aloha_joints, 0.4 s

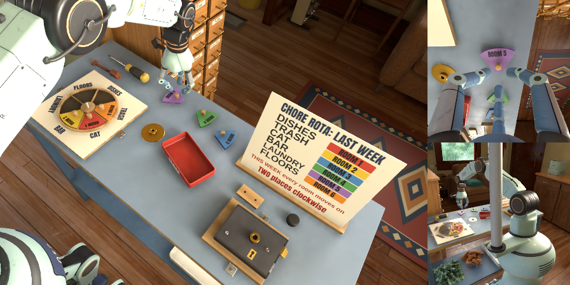R joints -10 56 60 -2 58 41, 622 113 67, -2 0 -100, 87 -50 -1, 33, tips 0 -24 146, 21 12 147, -21 12 146. Torso joints 275. Base. Camera 143 -343 724, 48 29 -83, 62 -78 8
[-0.174, 0.970, 1.041, -0.028, 1.011, 0.710, 0.23, 0.000, -0.024, 0.146, 0.021, 0.012, 0.147, -0.021, 0.012, 0.146, 0.275, 0.000, 0.000, 0.000]

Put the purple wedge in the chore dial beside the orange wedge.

[-0.174, 0.974, 1.040, -0.028, 1.009, 0.703, 0.24, 0.000, -0.025, 0.146, 0.022, 0.012, 0.147, -0.022, 0.012, 0.146, 0.275, 0.000, 0.000, 0.000]
